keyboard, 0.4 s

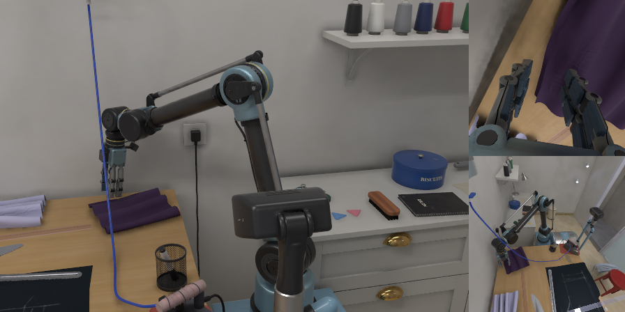R -417 778 1623, -14 99 -5, 57 4 -82, 50. Camera 1636, 0 37 93, 100 -1 0

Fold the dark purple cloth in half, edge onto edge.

> d43 r63 w16 e4 l2
